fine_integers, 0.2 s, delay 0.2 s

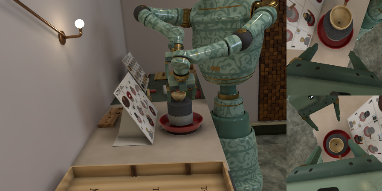R 463 -28 277, 36 24 -90, 54 -84 0, 88. L 544 48 201, -30 -28 -91, -69 72 1, 100. Base. Camera 1510 770 603, -67 -68 -30, -68 72 -10
46341,-2786,27702,-28253,-8332,-6386,8751,54393,4758,20069,10197,-25393,2079,10031,0,0,0

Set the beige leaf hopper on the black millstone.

done
